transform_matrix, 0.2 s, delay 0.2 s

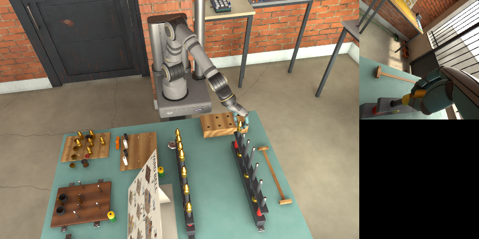R 462 246 190, 17 -2 -98, 63 77 10, 7, tips 13 30 104, 20 49 105, 5 52 105. Base. Camera 1213 -54 1070, -68 4 -73, 11 99 -5
matrix: -0.757 0.630 0.172 0.462 0.638 0.770 -0.017 0.246 -0.143 0.097 -0.985 0.190; gripper: 0.007; thumb: 0.013 0.030 0.104; index: 0.020 0.049 0.105; middle: 0.005 0.052 0.105
base: 0.000 0.000 0.000

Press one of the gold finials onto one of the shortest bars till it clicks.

matrix: -0.757 0.631 0.169 0.463 0.638 0.770 -0.018 0.246 -0.142 0.094 -0.985 0.200; gripper: 0.000; thumb: 0.013 0.040 0.101; index: 0.019 0.046 0.104; middle: 0.005 0.048 0.104
